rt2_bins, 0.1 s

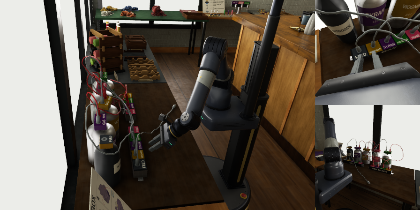R 512 351 130, 67 -20 -71, -13 -98 16, 28. Base. Camera 698 1295 891, -18 -85 -49, -98 17 6

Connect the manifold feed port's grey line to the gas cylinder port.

0 117 114 141 114 135 141 190 128 128 128
